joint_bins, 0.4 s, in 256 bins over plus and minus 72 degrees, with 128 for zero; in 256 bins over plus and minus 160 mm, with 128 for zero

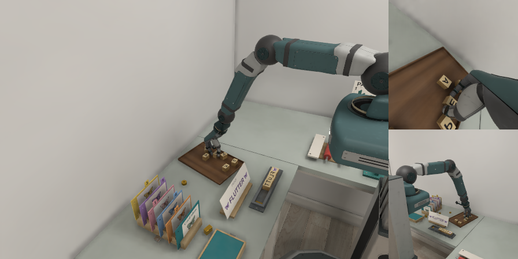R joints 11 81 75 2 0, 626 -93 25, -26 5 -97, 95 -18 -26, 13, tips 15 27 124, 16 67 125, 7 44 74. Torso joints 868. Camera 146 840 847, 45 -71 -54, -86 -50 -6

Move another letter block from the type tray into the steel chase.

129 128 127 128 126 35 128 128 128 128 128 128 128 128 128 128
